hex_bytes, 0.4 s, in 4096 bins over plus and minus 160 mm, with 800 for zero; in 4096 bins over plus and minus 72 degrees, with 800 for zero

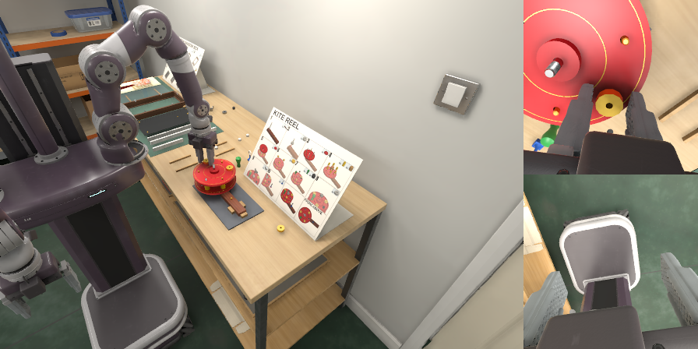R -494 656 335, 0 100 0, -80 0 -60, 94. L -211 654 881, 0 100 0, -94 0 35, 35. Base. Camera 755, 0 64 77, 100 0 0

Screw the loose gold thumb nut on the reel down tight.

8008008008008008000008087FF8028017F92A0A14800800800
